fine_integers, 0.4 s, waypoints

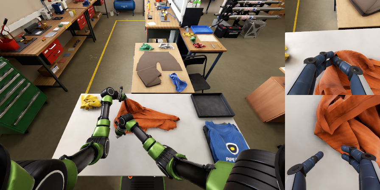R 422 154 55, 21 -2 -98, 69 -71 16, 45, tips 0 -32 145, 12 30 147, -12 30 147. L 689 172 161, 50 0 -87, -12 -99 -7, 0, tips 0 4 145, 12 -5 147, -12 -4 146. Base. Head 0 52. Camera 109 1 947, 62 0 -79, 0 -100 0
42219,15358,5487,28064,11522,2806,4491,0,-3177,14535,1151,3029,14685,-1151,3018,14690,68871,17237,16117,-29924,2088,-8041,0,0,425,14529,1151,-502,14712,-1151,-433,14641,0,0,0,11,9017

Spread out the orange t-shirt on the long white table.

43490,16429,2569,27334,13229,1480,4482,0,-3172,14502,1151,2998,14673,-1152,2988,14677,68917,17273,16082,-29932,2075,-8036,10,0,-2652,12415,1152,2122,13152,-1151,1923,13237,3,20,-1,4,9029
